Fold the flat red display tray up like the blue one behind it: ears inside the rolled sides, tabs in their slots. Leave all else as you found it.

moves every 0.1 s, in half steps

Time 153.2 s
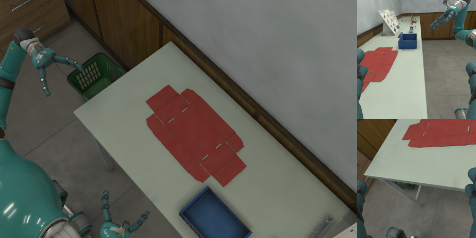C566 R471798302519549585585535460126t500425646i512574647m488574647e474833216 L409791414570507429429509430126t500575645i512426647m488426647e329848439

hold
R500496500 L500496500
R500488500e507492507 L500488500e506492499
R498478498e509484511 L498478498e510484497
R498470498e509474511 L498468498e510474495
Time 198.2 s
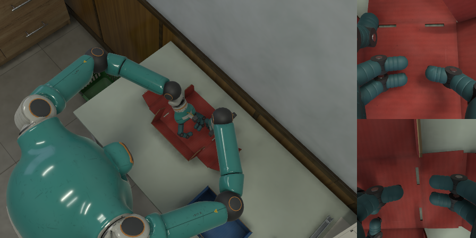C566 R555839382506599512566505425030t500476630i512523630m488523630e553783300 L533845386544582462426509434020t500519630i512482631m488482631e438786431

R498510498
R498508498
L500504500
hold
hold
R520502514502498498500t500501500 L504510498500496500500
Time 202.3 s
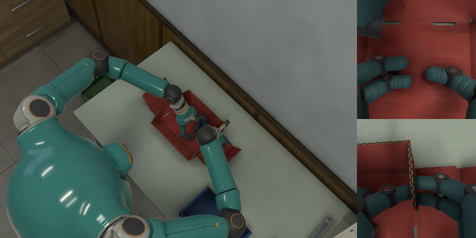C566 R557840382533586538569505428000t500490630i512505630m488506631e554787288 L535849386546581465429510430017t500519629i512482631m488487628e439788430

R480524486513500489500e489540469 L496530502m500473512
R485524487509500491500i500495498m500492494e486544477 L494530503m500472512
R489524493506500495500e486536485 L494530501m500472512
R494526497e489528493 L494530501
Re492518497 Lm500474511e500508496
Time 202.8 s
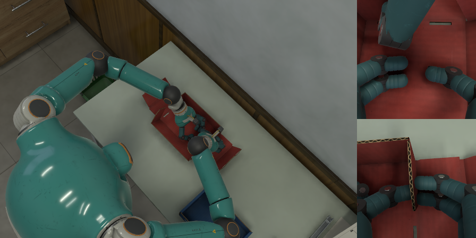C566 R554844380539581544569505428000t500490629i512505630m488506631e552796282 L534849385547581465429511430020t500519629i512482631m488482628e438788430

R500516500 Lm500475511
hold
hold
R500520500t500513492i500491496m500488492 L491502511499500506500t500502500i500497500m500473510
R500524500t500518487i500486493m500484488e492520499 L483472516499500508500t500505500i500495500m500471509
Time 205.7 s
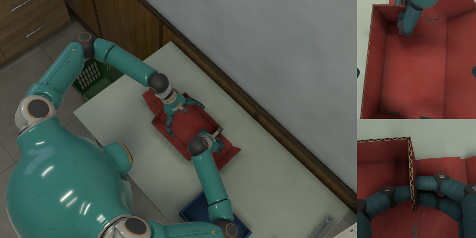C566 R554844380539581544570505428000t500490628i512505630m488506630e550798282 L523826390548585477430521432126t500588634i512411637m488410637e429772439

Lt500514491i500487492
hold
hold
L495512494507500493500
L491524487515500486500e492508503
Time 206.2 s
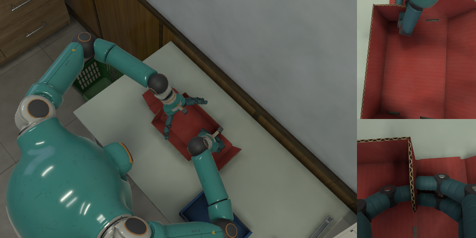C566 R554844380539581544570505428000t500490628i512505630m488506630e550798282 L523827390550584479431524432126t500602626i512398629m488398629e429773439

L488528483515500484500
L488526483517500484500
L491528489520500480500
L498526496522500478500
L518502516516500482500
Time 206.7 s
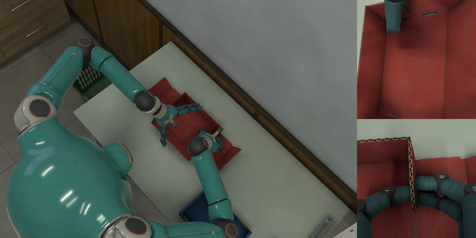C566 R554844380539581544570505428000t500490628i512505630m488506630e550798282 L520833386563578491436545438126t500602626i512398629m488398629e426780438

L538476534509500489500
L540476536
L533488531498500502500
L527502525491500511500
L522512522484500518500e520474498
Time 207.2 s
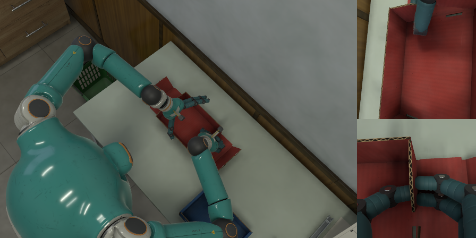C566 R554844380539581544570505428000t500490628i512505630m488506630e550798282 L528830393566575494438550440126t500602625i512398629m488398629e428776438

L516518517480500522500e522478496
L511520511476498524500e521488494
L507526505474498525500e521498492
L504526504474500525500
L502524502476500524500
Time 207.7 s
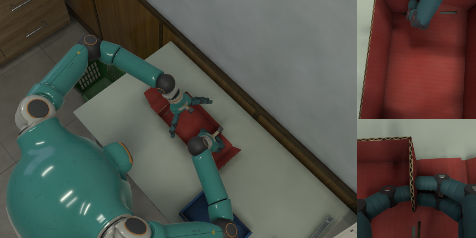C566 R554844380539581544569505428000t500490628i512505630m488505630e550798282 L529835395548585478430522432126t500602625i512398629m488398629e434774437

L500520500478500520500i500505503m500505503
L492512503485500514500i500513508m500513508
L487502507i500513508
L491498507i500512508m500511507
L495500507i500511507m500497498
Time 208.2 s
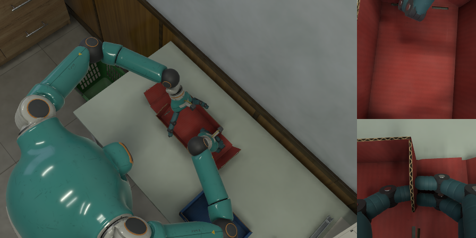C566 R554844380539581544569506428000t500490628i512505629m488505630e550798282 L527838396537586467428504430126t500602625i512409636m488409636e435776436

Li500512508
L498502504m500501500
L498504504t500490508i500507503m500515508
L496504504t500478514i500517506m500525512
Lt500469517i500526508m500531512
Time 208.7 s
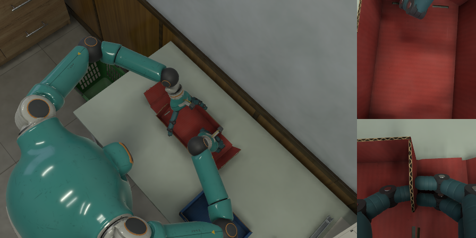C566 R554844380539581544569505428000t500490628i512505629m488506630e550798282 L527838397538586467428504430126t500599628i512418642m488415639e434775436

Lt500471515i500525507m500525509
Lt500474511i500527507m500525508
Lt500472510i500536508m500531509
Lt500472510i500536508m500531509
R502518498t500510494i500492495m500492495
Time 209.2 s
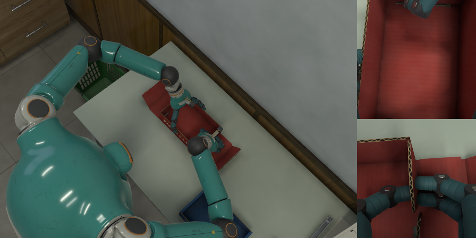C566 R554844380539581544570505429000t500490628i512505629m488506630e550798282 L527837398538586467429505430126t500582639i512428647m488427645e433775436

R500510498500500500500t500499500i500499500m500499500e494514497
R500500498t500498500i500501500m500501500e492516497 Li500535506
R500490498t500497500i500503500m500503500e494512499 Lt500471509
R500464502498500504500t500499500i500501500m500501500e492510505
R498432504497500508500t500499500i500502500m500502500e498498516 Lt500474509i500533506m500527507
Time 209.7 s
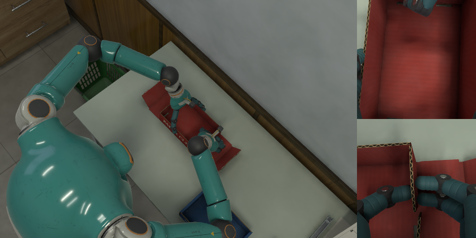C566 R554840380538581544570505429003t500487628i512507630m488508630e549801282 L527837398538586467429505430126t500583639i512430647m488428646e433775437

R510420495495500515500t500490501i500512500m500512500 Lt500480508i500526506m500522507
R529430485498500520500t500489501i500515501m500516500 Lt500487506i500520505m500516505
R546448473499498526500 Lt500494503i500514504m500510504
R555462464497496528500i500508501m500507501 Lt500497502i500511503m500507503
R545476469498498522500t500498500m500502500 Lt500498502i500508503m500504502
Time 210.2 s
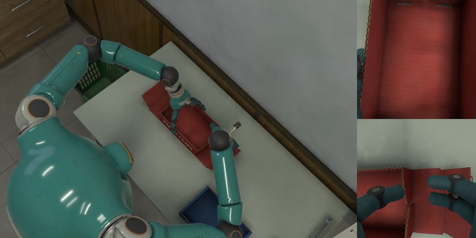C566 R562823374521588542569518429028t500477629i512521631m488523630e553793278 L527837398538586468429505430126t500587638i512429648m488427647e433775437

R523490486 Lt500498501i500505502m500503502
Lt500498501i500503501m500503501
Lt500499500i500502500m500503501
Lm500503501
Li500504502m500504502
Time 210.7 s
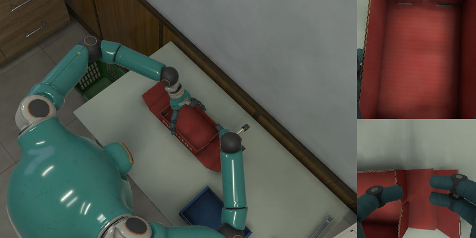C566 R565822372517589542568521429030t500476629i512523631m488523630e554792277 L527837397538586467429505430126t500589636i512427647m488424645e433775437

Lt500495503i500508503m500508503
Lt500489506i500514504m500514505
R500500502 Lt500478510i500524506m500523507
Lt500468511i500533505m500531507
R500502500 L498512496i500532505m500530506
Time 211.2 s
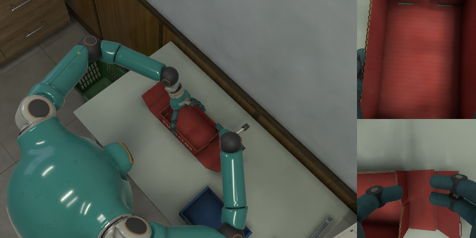C566 R565821373517589542568521429030t500476629i512523631m488523630e554792277 L527837397538586467429505430126t500586638i512430648m488428647e433775437

Lt500468511i500533505m500530506
Rm500501500 Li500534504
Rt500490506i500510506m500510507 Lm500528506
Rt500464512i500536513m500536513 Lt500469510
Rt500438504i500563506m500563506
Rt500436491i500567492m500567492
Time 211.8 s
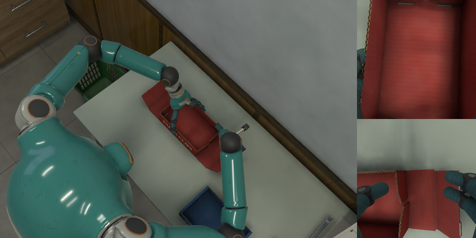C566 R565822373517589542568521429093t500445641i512555644m488554644e554792277 L527837397538587467428505430126t500586638i512431648m488430647e433775437

Rt500456486i500545487m500545487
Rt500478488i500523487m500523488
Rt500491494m500509494
hold
R502500500500500502500t500504504i500495503m500496502 L498514496t500478509i500526504m500521505
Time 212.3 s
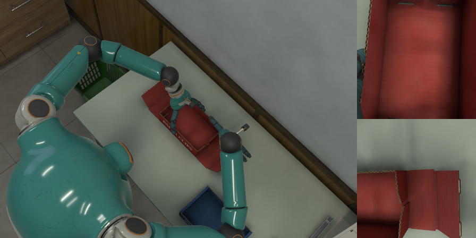C566 R565822373517589542568521429126t500399626i512601630m488602629e554792277 L527837397538587467429505430126t500586638i512431648m488430647e433775437

R507498493501498506500t500512510i500487508m500487508 L498522498t500493504i500509503m500507503
R515496488501498508500t500512510i500487508 L498528498496502504500t500501500i500499500m500499500
R517494486501498510500t500512509i500488508m500489507 L498530498t500501500i500497500m500498500
R519492486501498510500t500511508i500488508m500490506 Lt500501500i500497499m500499500
R519492486501498510500t500511508i500488508m500486509 Lt500500501i500497499m500500501
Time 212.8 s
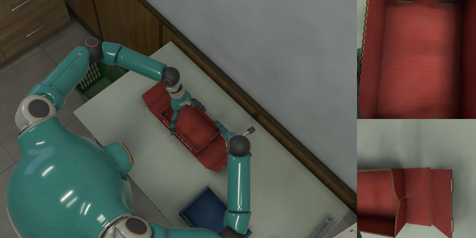C566 R568820369509590543567526431126t500414638i512585640m488587638e554791274 L527839397536587466428503431126t500593634i512427647m488422645e434776436

R517492486503498510500t500511507i500488507m500487508 L496516498500500500500t500501500i500488493m500492495
R517492486503498510500t500511505i500488504m500489506 Lt500503497i500477485m500484488
R517494486501498510500t500511502i500488502m500488503 Lt500499499i500480486m500484487
R517496484501498510500i500488501m500488501 Lt500496501i500490493m500487489
R517496484501498510500i500488500m500487500 Lt500494504m500492493
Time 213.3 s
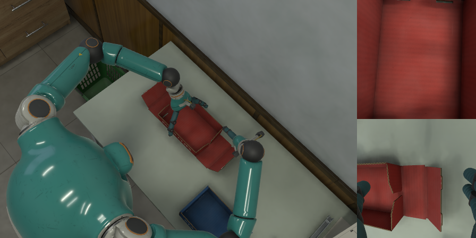C566 R572818365500589545566534433120t500430646i512566647m488568647e555790270 L526840397536587465428502431126t500598629i512407634m488407634e434777436

R517498486503498510500t500502500i500489500m500489500 Lt500495503i500505503m500500499
R517504488503498510500t500508500i500489500m500488500e501494490 Lt500495504i500506504m500503502
R513514493501498510500t500510500i500489500m500488500 Lt500496503i500505503
R508520499501498508500t500510500i500496500m500495500
R502526504501498510500t500509500i500496500m500495500
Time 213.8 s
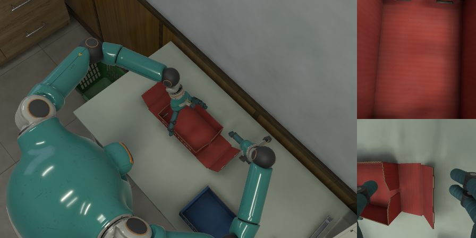C566 R575820363491588547564541435093t500441646i512551647m488551647e555790269 L526840397536587465428502430126t500596630i512412637m488408634e434777436

R501524506501498510500t500508500i500497500m500497500 Lm500503502
R499524506501498510500t500505500i500499500m500499500
R499522506501498508500t500506501i500492500m500492500
R500514504501500506500t500501500i500499500m500499500
Rt500501500i500499500m500498500
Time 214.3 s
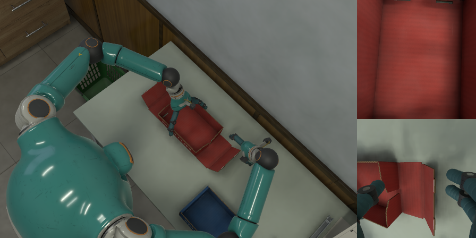C566 R575825364483587547561547436080t500449646i512546647m488546647e554793271 L526840397536587465428502430126t500596630i512413638m488408634e434777436

Rt500515499i500491500m500490500
Rt500502500i500502500m500501500
R500502500
hold
R500508500502498502500
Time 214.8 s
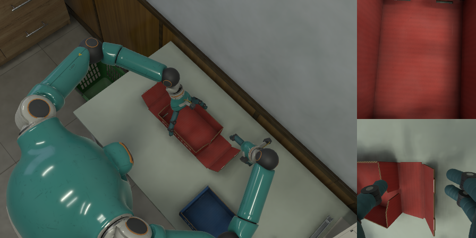C566 R575825364483586547561547436078t500452646i512547647m488546647e554793271 L526840397536587465428502430126t500596630i512413638m488408634e434777436

R494538501505498510500
R486564503510498517500m500501500
R479560514514498519500
R475540527516500517500
R469520533516500517500
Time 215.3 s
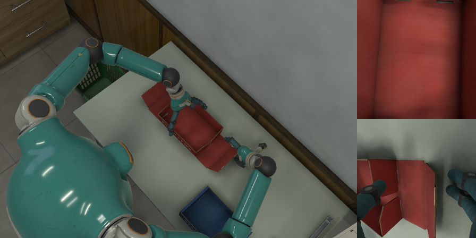C566 R571836366473580554556559442080t500451646i512548647m488548647e549801271 L526840397536587465428502430126t500596630i512413638m488408634e434777436

R467502533516500517500
R476478524513500513500
R487460515511500509500
R484448518
R476446524i500499500
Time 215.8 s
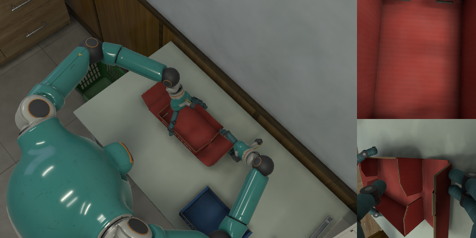C566 R565832373464569563548572450081t500451646i512549647m488550647e548804273 L526840397536587466428502430126t500596630i512413638m488408634e434777436

R469450531m500496500
R465460536m500495500
R464470538m500494500
R471484531m500493501
R504506496m500494501
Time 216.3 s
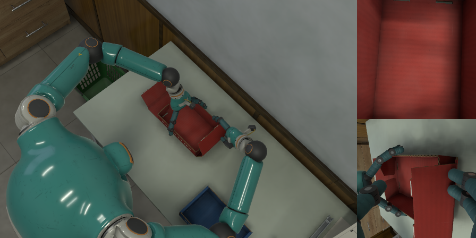C566 R556820382464569563549571450080t500451646i512548647m488549646e549801279 L526840397536587465428502430126t500596630i512413638m488408634e434777436

R536526462
R546546453
R537556464
R522562480502500502500m500499500
R509558493502500504500m500502500
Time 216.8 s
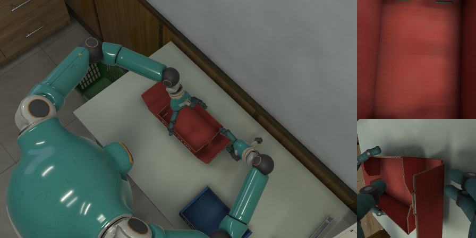C566 R565832373463568564548572450078t500451646i512548647m488545647e547805273 L526840397536587465428502430126t500596630i512413638m488408634e434777436

R502536500m500503500
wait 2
R500500500
hold
Lt500497502m500504503
R502498500
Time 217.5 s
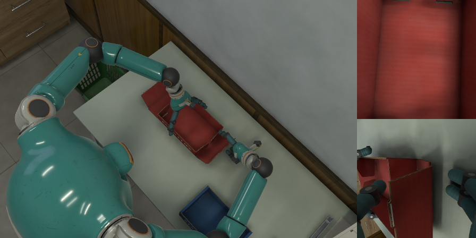C566 R565836373463567564547573451080t500451646i512548647m488547647e546806273 L526840397536587466428502430126t500596630i512413638m488408634e434777436

hold
hold
hold
Re505492493
Re515478486
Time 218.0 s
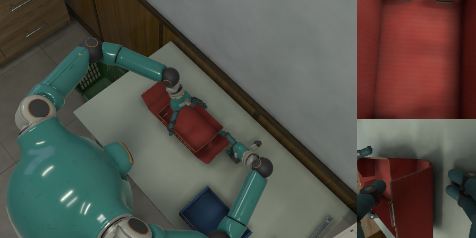C566 R565836373463567564547573451080t500451646i512548647m488547647e547806273 L526840397536587466428502430126t500597630i512413638m488408635e434777436

Re520466484
Re522462484
R500500500e521458486
Re519458488
Re519458490
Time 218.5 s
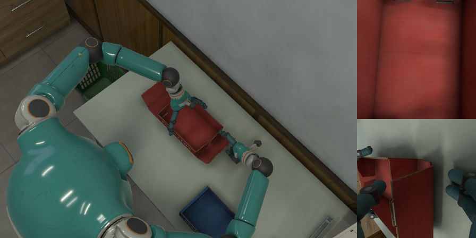C566 R565836373463567564548573451080t500451646i512548647m488547647e552795269 L526840397536587466428502430126t500597630i512413638m488408635e434776436

Re518460494
R500502500e512470497
Re506484497
hold
hold
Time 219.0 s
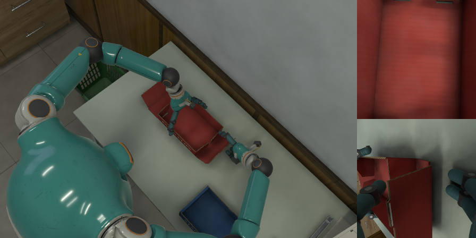C566 R565836373463567564547573451080t500451646i512548647m488547647e555789268 L526840397536587466428502430126t500597629i512413638m488408635e434777436

hold
R498498502 Lt500496503m500503502
R486494518506502503500 L498508496
R475488531515502507500 L495506494
R479482526513500509500
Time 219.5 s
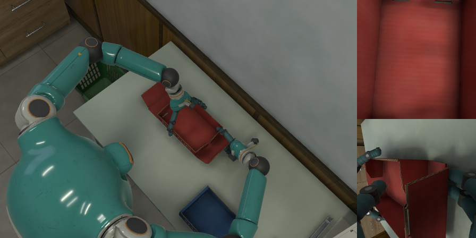C566 R561834377461562568545577455080t500451646i512548647m488547647e555791269 L526840397536587466428502430126t500596630i512413638m488408634e434777436

R489474513511500509500
R493470509511500511500
R491474509511500511500
R489476513509500509500m500499499
R487480513509500509500
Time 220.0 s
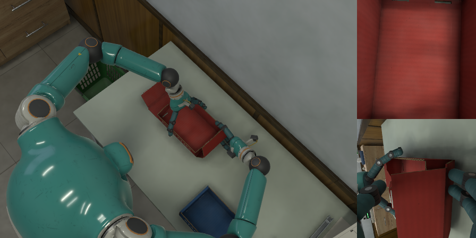C566 R559827380456552574537585463081t500451646i512549647m488550647e554793269 L526840397536587466428503430126t500596630i512413638m488408634e434777436

R485482514509500509500
R485486514507500509500m500496500
R483490516505500506500
R485494516t500503500i500500499m500498501 Lt500497503
R491502511500500498500t500504500i500497500m500495501
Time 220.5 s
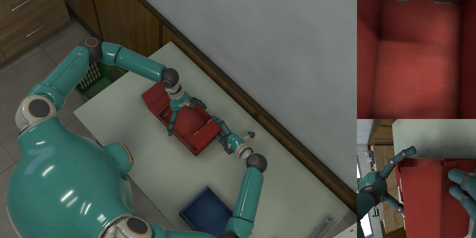C566 R555824384454546576533588467082t500451646i512548647m488552646e553795271 L526840397536587466428503430126t500596630i512413638m488408634e434777436

R498508504498502496500t500506500i500496500m500493501
R500512500498502496500t500505499i500495500m500492500 L500508498
R500514500498502496500t500505499i500495500m500492500
R498514500493504491500t500506499i500495500m500492500
R496514502488506483500t500509499i500492500m500490500
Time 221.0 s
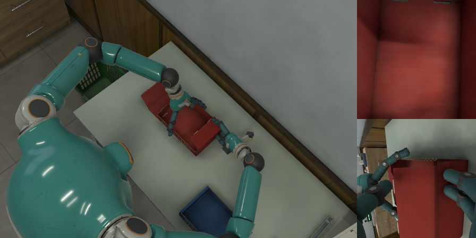C566 R555826384460553575539584461065t500460645i512542647m488544646e553793270 L526840397536587466428502430126t500597630i512413638m488407634e434777436

R496512504486506479500t500505500i500495500m500493500
R496512502486506479500t500501500i500498500m500496500
R496512502488508479500
R496510502490510481500
R496508502494510480500t500505500i500494500m500494500
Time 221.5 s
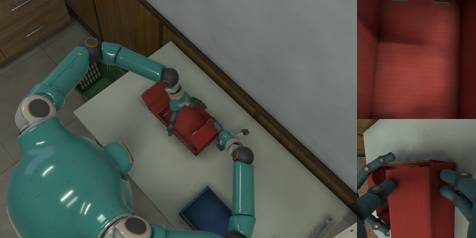C566 R554829384477567570550570449058t500463645i512538647m488539646e556786270 L526840397536587466428502430126t500597630i512413638m488407634e434777436

R496508500494508479500e508472501
R496510500489508475500
R494512503487510471500t500505499i500495499m500495500
R494514503487510469500t500505499i500496499m500495500
R496514504487508467500i500496500m500495500
